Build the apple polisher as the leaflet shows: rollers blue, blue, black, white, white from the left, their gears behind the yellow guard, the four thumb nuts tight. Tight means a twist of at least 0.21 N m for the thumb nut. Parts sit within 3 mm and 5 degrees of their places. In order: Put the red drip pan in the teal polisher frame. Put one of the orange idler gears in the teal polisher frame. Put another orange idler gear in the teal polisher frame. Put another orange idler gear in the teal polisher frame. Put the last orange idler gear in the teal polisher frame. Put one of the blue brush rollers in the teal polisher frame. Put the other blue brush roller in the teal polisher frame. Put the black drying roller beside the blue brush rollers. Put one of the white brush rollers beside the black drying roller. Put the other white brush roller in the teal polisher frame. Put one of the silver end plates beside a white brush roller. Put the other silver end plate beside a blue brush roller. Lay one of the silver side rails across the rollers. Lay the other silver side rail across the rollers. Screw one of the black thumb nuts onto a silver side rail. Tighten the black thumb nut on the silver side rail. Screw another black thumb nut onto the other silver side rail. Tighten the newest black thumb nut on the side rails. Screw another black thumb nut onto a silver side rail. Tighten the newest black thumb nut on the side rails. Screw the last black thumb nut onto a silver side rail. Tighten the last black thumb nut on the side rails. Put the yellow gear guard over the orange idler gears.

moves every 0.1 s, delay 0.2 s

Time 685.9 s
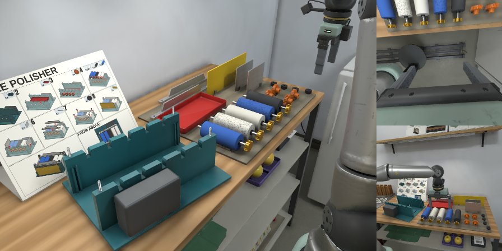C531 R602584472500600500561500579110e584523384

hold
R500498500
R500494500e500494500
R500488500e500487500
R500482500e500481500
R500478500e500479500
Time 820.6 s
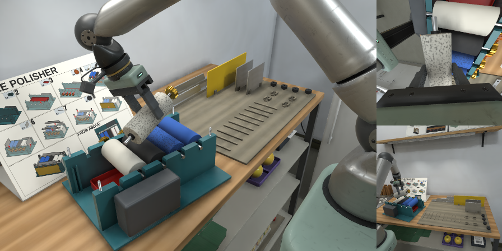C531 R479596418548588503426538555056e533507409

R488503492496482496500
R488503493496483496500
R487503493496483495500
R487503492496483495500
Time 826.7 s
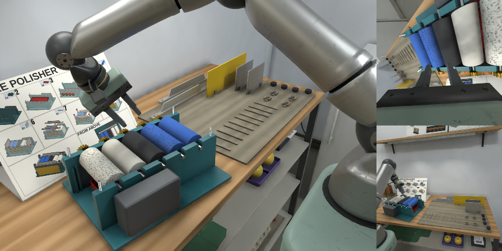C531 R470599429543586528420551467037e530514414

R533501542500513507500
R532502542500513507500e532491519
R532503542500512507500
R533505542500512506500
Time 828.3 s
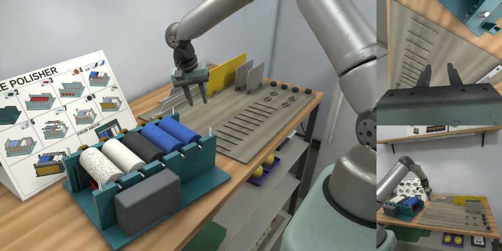C531 R510618482526596508404525513037e560514437

B500498500
B500491500
B500477500
B500461500
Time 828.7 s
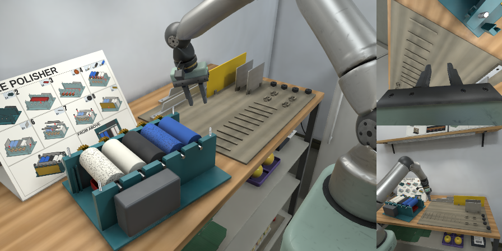C531 R510618482527596508404526513037e561514438

B500450500
B500446500
B500448501
B500455501
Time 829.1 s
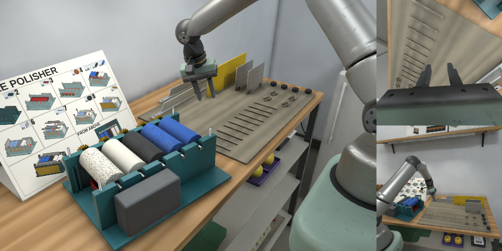C531 R521618497527596508404526513037e573514454

B499467500
B499483500
hold
hold
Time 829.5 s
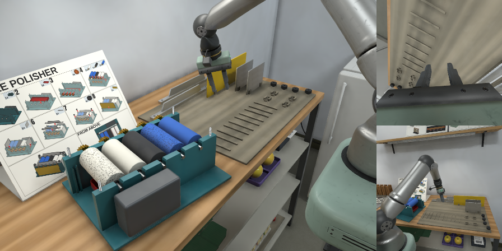C531 R532618511527596508404525513037e583514466

hold
hold
hold
R501498501
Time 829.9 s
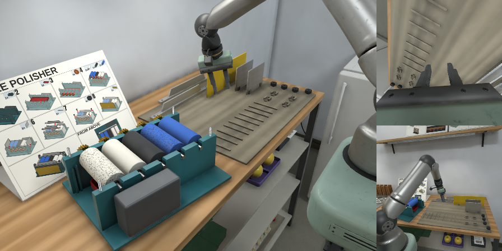C531 R532618510527596508404526513037e582514466

R505491506500501501500
R509483513500503502500
R518480524500506503500
R524482532500508504500
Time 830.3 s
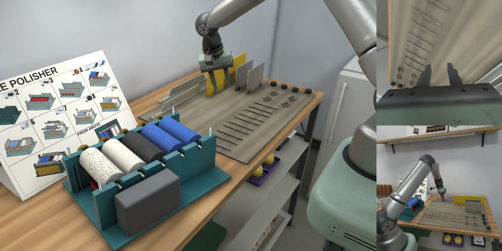C531 R533615512526596508404525514037e585512465

R528485538500510505500
R529488540500512506500
R530491540499513507500
R530491541500513507500
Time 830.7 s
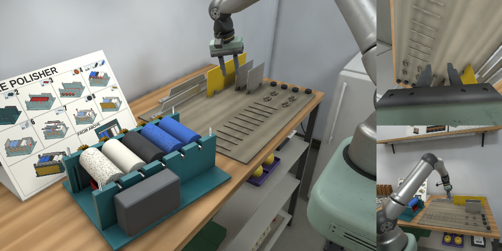C531 R544607527520598505405518527037e593513469

R530492541500513507500
R529494540500513507500
R530495541500512507500
R530497541500511506500
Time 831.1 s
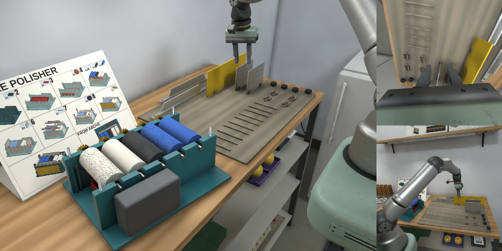C531 R557604545510599501411509545037e601519475

R528503539500509505500
R525509535501507504500
R516516522501504502500
R507519509
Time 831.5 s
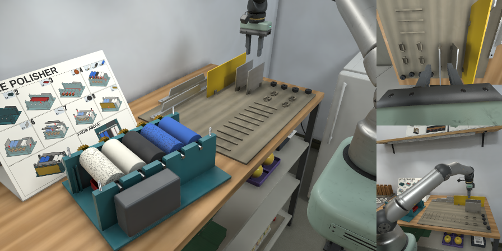C531 R569604562501600500419501558037e605532482

R501513502500501500500
R500505501
hold
hold
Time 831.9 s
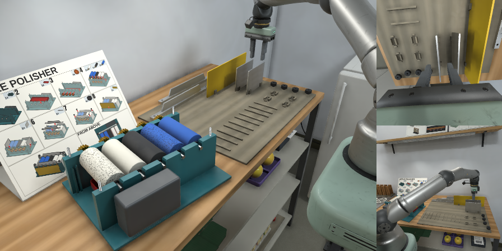C531 R573610567500600500421500561037e605536484

hold
hold
R499499499
hold
hold
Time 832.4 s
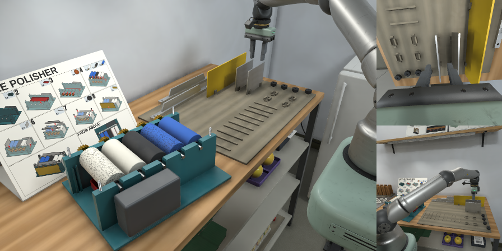C531 R572610566500600500421500561037e605536484

hold
R501513499
R501524499e506508502
R501527499
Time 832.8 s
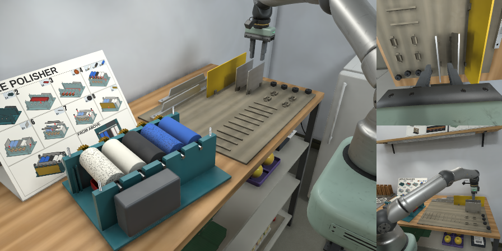C531 R572612566500600500421500561037e605536484

R501522500
R500514500
hold
hold
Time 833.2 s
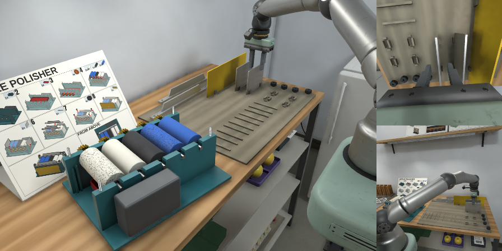C531 R572621566500600499421500561037e606540485

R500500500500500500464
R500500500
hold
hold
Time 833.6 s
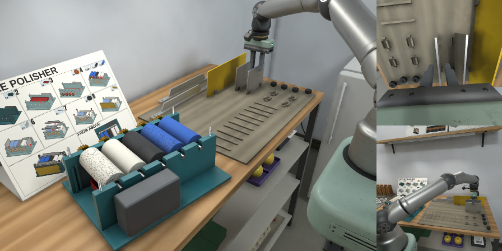C531 R572621566500600500421500561003e606540485

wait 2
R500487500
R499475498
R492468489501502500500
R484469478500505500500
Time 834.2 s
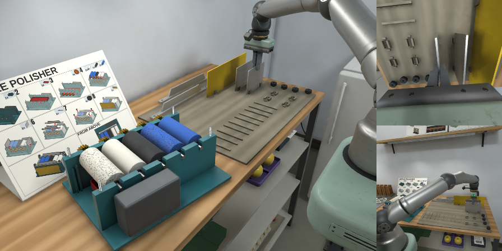C531 R572618566500600500421500561005e606537484

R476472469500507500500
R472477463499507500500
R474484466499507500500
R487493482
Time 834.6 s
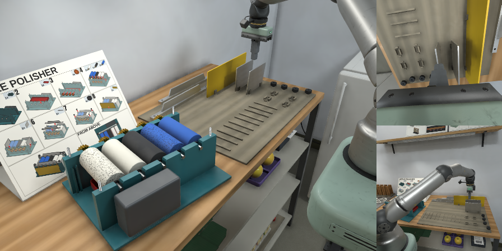C531 R564605555500600501426499567000e605521477

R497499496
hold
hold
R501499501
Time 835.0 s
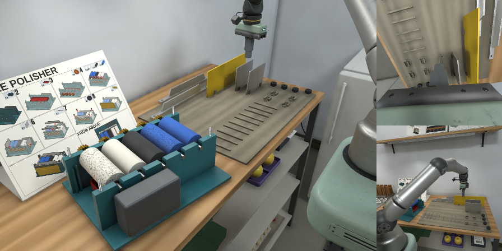C531 R560602549500600500429500571000e604518474

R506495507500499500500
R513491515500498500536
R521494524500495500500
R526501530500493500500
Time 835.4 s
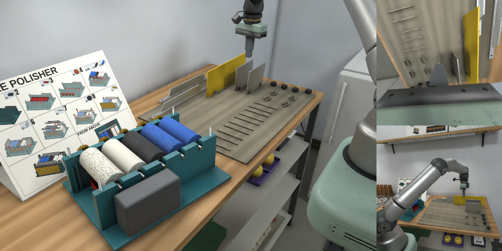C531 R561600551500600500428500570000e605519475

R525512530500493500500
R520520524500495500500
R512524514500497500500
R504521505
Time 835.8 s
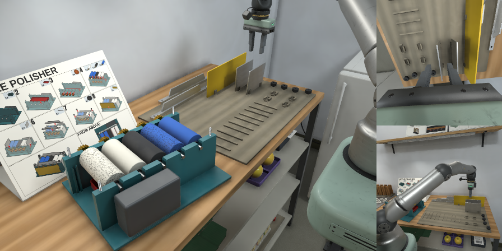C531 R571603563500600499422500563036e606531482

R500512501501499500500
R499504500
hold
hold
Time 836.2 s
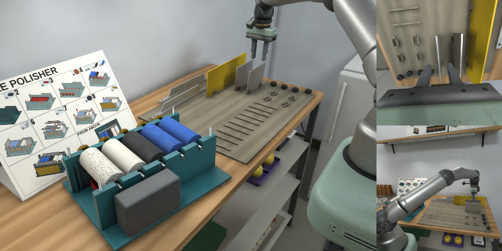C531 R573610565500600500421500561036e607534483

R499511501
R497523502
R497527502
R499522501
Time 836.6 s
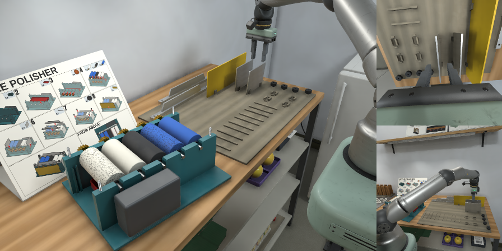C531 R573613565500600500421500561036e606536484

R501513500
hold
hold
R500499500500500499464
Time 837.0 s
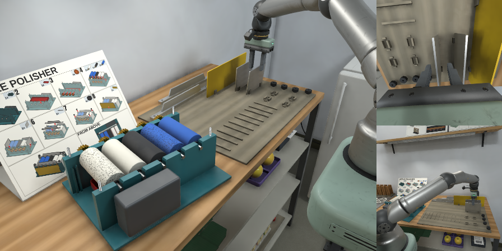C531 R572621566500600500421500561036e606539485

hold
hold
hold
hold
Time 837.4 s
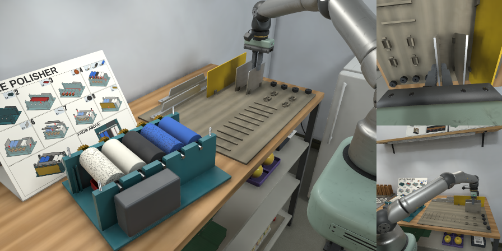C531 R572621566500600500421500561004e606539485

hold
hold
hold
R501500501
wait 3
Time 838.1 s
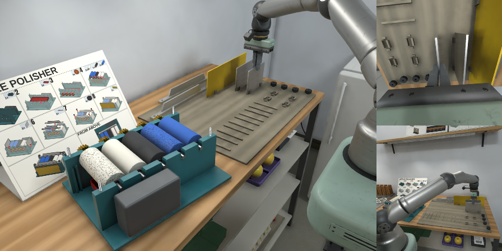C531 R573621566500600500421500561004e606540485

R500488500
R499476498500501500500
R492468489500503500500
R484468478500504500500
R476471469500506500500
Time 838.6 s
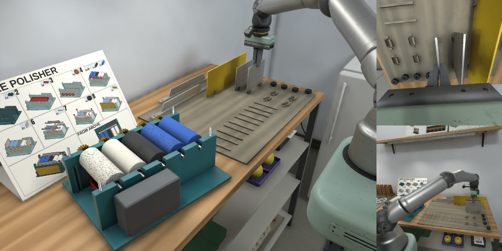C531 R572614565501600500422500562004e606534483

R472476463500507500500
R469481460500508500500e496467480
R468483458499510500500
R468485458499511501500
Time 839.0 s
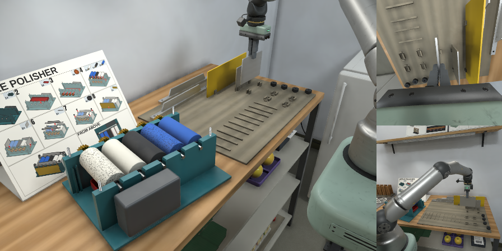C531 R561603551501600501428500569004e604518474

R468487459500511501500
R468488458500511500500
R468489458499512500500
R467489458499513500500
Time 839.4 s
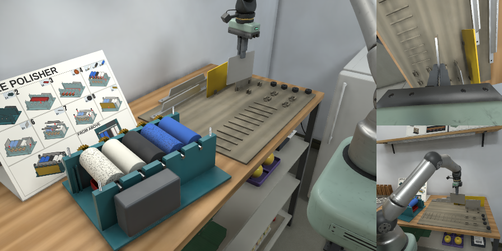C531 R548597533500600501440499580004e599506464

R468490458500513500500
R468490457500513500500
R468491458500514500500
R468491458500515500500
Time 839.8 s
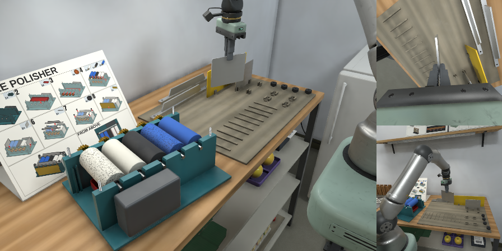C531 R533592514500600500457500590004e593498454

R468491458499515500500
R467491457499515500500
R467491458500515500500
R468491458500515500500
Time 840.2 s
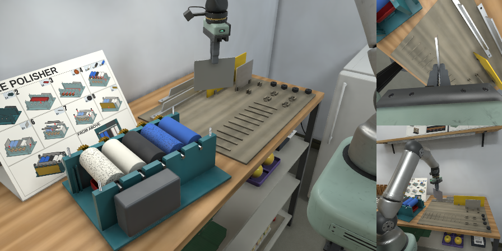C531 R519589495500600500479500598004e585494445

R468491457500516500500
R468491458500516500500e485498486
R467491458500515500500
R468492458499515500500
